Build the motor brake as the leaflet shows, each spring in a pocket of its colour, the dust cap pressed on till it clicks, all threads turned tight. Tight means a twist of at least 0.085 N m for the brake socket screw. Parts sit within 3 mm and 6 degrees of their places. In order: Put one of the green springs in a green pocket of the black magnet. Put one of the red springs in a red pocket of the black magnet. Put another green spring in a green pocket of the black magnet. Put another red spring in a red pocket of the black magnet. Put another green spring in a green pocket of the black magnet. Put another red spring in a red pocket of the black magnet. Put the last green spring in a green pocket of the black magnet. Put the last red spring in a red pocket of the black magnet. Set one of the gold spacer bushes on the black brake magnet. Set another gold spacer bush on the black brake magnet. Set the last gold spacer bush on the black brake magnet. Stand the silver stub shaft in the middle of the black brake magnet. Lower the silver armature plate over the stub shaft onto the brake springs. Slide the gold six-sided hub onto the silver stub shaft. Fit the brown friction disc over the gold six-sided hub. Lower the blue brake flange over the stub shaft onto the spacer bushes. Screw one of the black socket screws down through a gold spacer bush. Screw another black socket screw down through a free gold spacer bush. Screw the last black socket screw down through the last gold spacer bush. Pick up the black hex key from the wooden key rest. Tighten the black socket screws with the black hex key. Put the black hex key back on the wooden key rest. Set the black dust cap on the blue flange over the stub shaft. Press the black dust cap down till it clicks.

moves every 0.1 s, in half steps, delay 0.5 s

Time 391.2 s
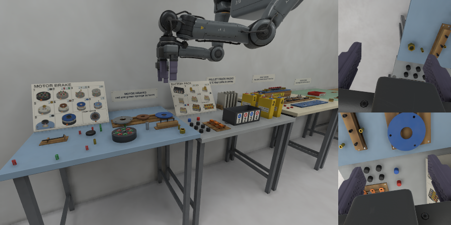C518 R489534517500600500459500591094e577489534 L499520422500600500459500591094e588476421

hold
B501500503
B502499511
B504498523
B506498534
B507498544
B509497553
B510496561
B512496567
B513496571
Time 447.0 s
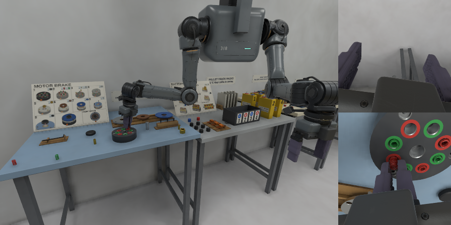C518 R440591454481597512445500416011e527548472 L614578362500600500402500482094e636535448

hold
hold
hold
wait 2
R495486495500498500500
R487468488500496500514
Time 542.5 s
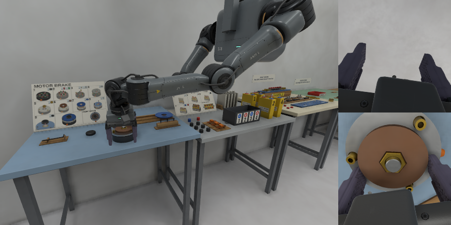C518 R439589449501600500401501514094e517529495 L454578388495599511596501529082e544516393

R500438500
R500460500
R500482500
hold
hold
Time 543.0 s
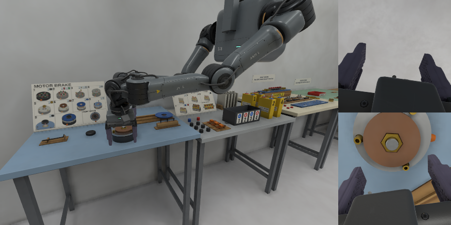C518 R439573451501600500401501514094e518530494 L454578388495599511596501529082e544516393

B500500499
B499501493
B499503483
B498505472
R500500500 B497507461
B497508451
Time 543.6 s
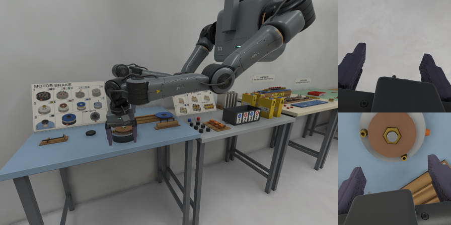C518 R439568452501600500401501514094e517529494 L454578388495599511596501528082e544516393

B496509442
B495511436
B495512430
B495513426
B495513424
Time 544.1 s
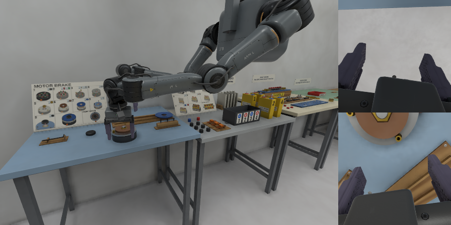C518 R441568468501600500404501526094e523529500 L448578403497599512599501516082e537516398

B495513424
B496512425
B496512428
B496512433
B496510439
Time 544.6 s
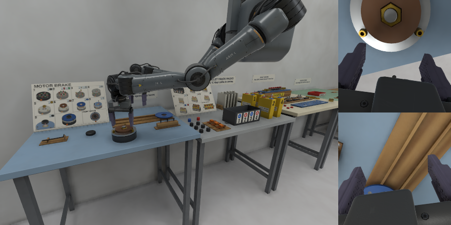C518 R451568505501600499414501551094e540529513 L441578440500599512599501489082e525516411

R500500498 B496509447
B496507456
B497506465
B499504476
B500502488
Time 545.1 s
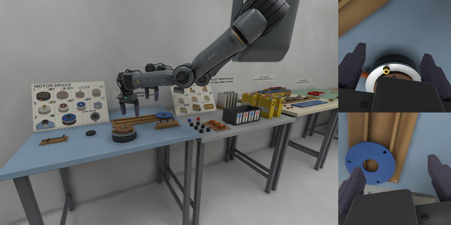C518 R471568536501600499431501573094e558529521 L444578477503599512593501463082e517516426

hold
hold
hold
hold
hold
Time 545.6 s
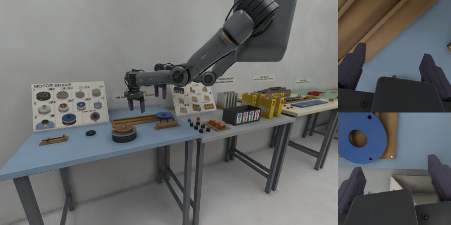C518 R482568548501600499440501580094e567529523 L448578493505599511588501452082e515516434

Le492494499
Le480482496
Le471472492
Le466464494
Le464458496
Le466454498
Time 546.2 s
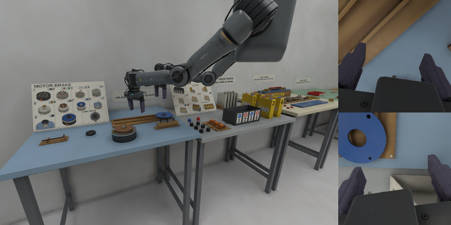C518 R482568548501600499440501580094e567529523 L448578493505599511588501452082e514516433

Le469452502
Le473450507
Le478448514
Le484448518
Le491452523
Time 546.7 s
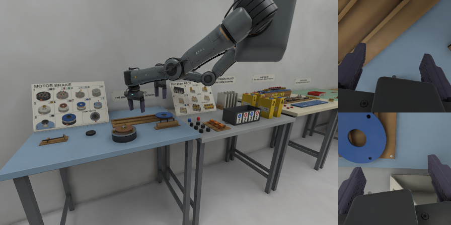C518 R482568548501600499440501580094e567529523 L448578493504599511588502452082e505506432

hold
hold
hold
R502508498498488500500 L517504508500492500512
R504518498496472500500 L538508517500484500500
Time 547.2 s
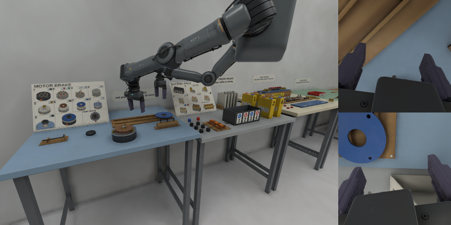C518 R482568548501600499440501580094e567529523 L448578493504599511588501452082e500492435

R508528497496458500500 L562514522498476500500
R508534497494448501500 L575518527498470500500
R508536497494444503500 L583520532500466498500
R508536497494444503500 L583518532500464498500
R509534495494444503500 L583518532500464498500
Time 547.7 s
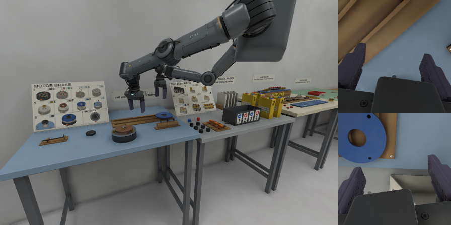C518 R482569548501600498435502576094e567529522 L450578494504599512590501456082e501496434

R508534497494444503500 L581518532500466498500
R508536497494444503500 L579518532500466500500
R506532497493448505500 L575516529500468500500
R506526499494460503500 L560514523500474498500
R504518498496472503500 L541510515500482498500
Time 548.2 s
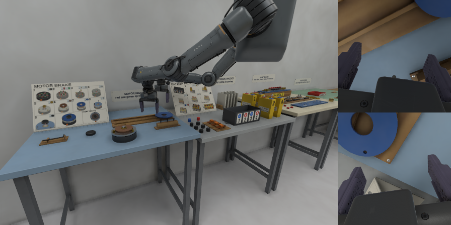C518 R485579547501600493406504534094e568530521 L472583502501599512599501485094e512515431

R500508500498486502500 L519504508
L506500503500498500500
hold
hold
R500516496502500500488 L498518500502500500488
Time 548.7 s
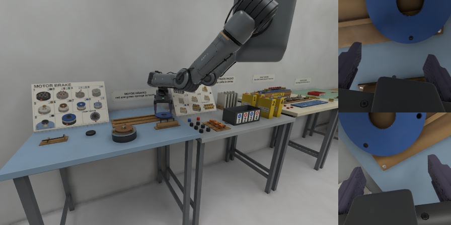C518 R487587546503599488401501488094e567529523 L491588510498599512599500514094e523524433

R499534494 L498536500
R501540494 L500542498
R500536498500500502500 L498536502
R498526498 L498526504500500500488
R501518494500500500491 L499518506
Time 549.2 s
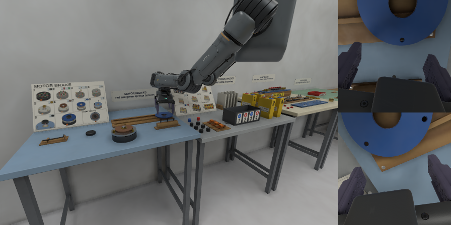C518 R486588546502599488401500484094e568529524 L492588510498599512599500516094e523525432

R501510492 L499510506
R501504494 L499502508
R501500492 L499500508
R501500488 L499498510
R502500486 L498498514
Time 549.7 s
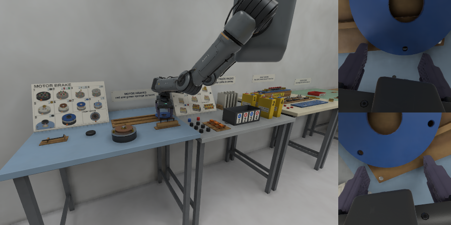C518 R486597545502599488401500484077e568529527 L492598511498599512599500516077e523525431

R502502482 L498496516
L498496516
hold
hold
R502488482 L498478516
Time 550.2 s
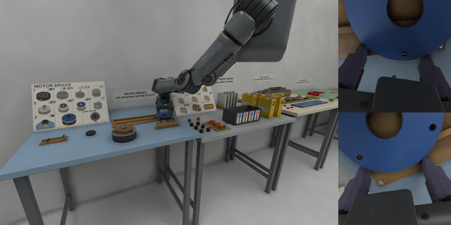C518 R487598544502599489401500484079e569530526 L492599511498599511599500516078e523524432

R502470482 L498462516
R500458484 L496448518
R500456486 L496444520
R500456486 L496444518
R502458484 L498444518
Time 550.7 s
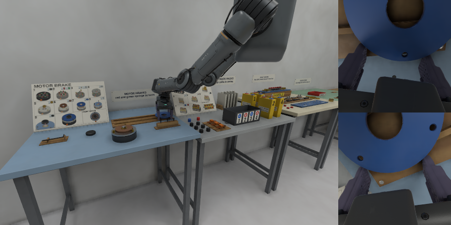C518 R487597544501599490401500485079e569531525 L492599511499599510599500516079e523523433

R502462484 L498448518
R500468484 L498454518e510496515
R500482484 L496468516e511502511
Le505502505
R502502482494498499500 L498490516506500501500
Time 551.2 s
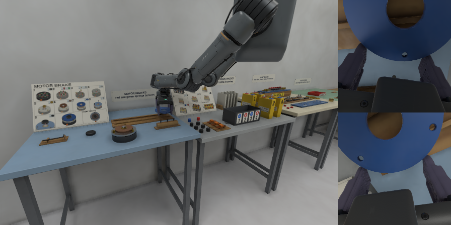C518 R487586544501600490401500485080e568531521 L492588511499600510599500516079e523522436

hold
L498488516
hold
hold
hold
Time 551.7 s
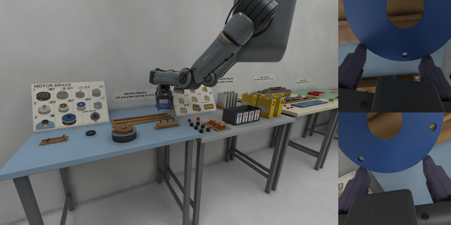C518 R487580544501600490401500485080e567530519 L492582512499600509599500516079e524521438

B500499501
B501498504
B501497506
B501496508
B502495510
B502493512
B502492513
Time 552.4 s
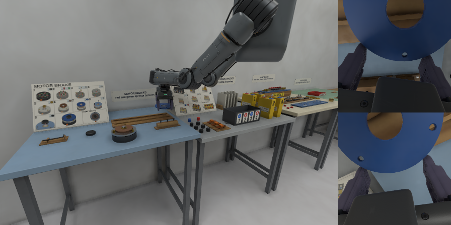C518 R487580544501600490401500485080e567530519 L492582511499600509599500516079e524521438

B503492515
B503492516
B503492516
B503491516
B503491516
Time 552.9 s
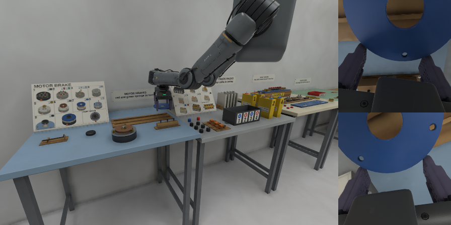C518 R483580542501600490402500481080e565530521 L489582510498600509598500520079e525521439

B503491516
B503492515
B502493514
B502494513
B502494511
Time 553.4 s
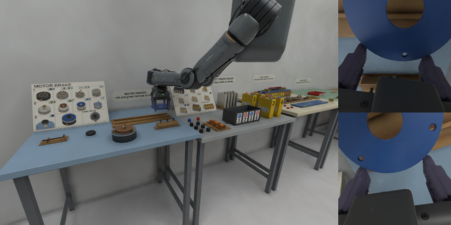C518 R478580540502600491403500475080e560530523 L486582508498600509597500526079e526521439

B502495509
B501497506
B500498504
hold
B500499501
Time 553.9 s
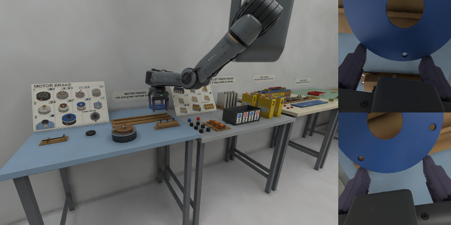C518 R473580537503600491405500470080e557530525 L484582506497600509595500531079e527521439

B501498503
B501497506
B502496508
B502495510
B502494511
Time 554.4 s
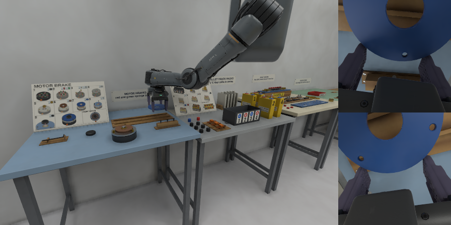C518 R473580536503600491405500468080e556530526 L483582505497600509595500532079e528521439

B502493513
B502492515
B503491516
B503491516
B503491516
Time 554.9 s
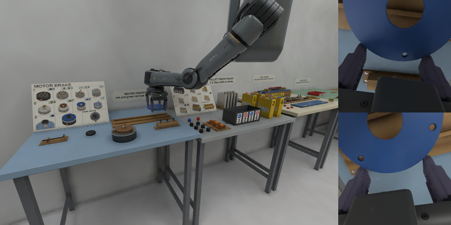C518 R470580534503600491406500465080e554530527 L481582504497600509594500535079e528521439

B503491516
B503492516
B503492515
B502493514
B502493513
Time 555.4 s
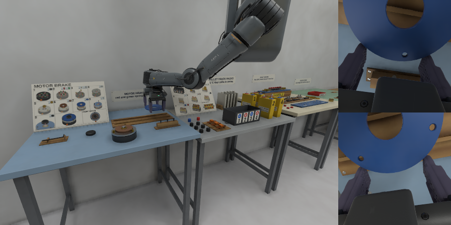C518 R465580531504600491408500460080e549530529 L478582502496600509591500541079e529521440

B502494511
B502495509
B501497506
B501498504
hold
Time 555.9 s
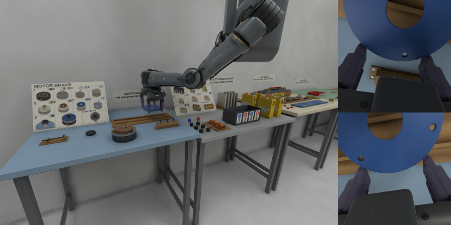C518 R461580528504600491411500455080e545530530 L476582499496600509589500546079e530521440

B500499502
B500498503
B501497505
B501496507
B502495510
